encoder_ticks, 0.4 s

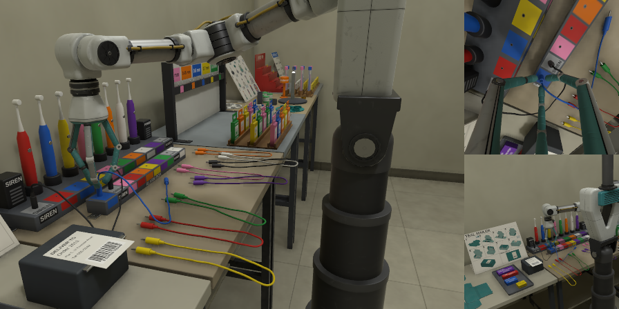R joints 67 22 -82 94 68 -90 -109, 575 -14 74, 0 0 -100, -100 1 0, 20, tips 0 -17 200, 14 8 199, -14 8 199. Torso joints 432. Base. Camera 45 644 391, 28 -91 -31, -96 -29 -1
2808,2295,1114,3113,2821,1021,808,20,0,-17,200,14,8,199,-14,8,199,432,0,0,2048

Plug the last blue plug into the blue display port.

2818,2295,1112,3121,2828,1013,821,22,0,-17,200,16,9,199,-15,9,199,432,0,0,2048
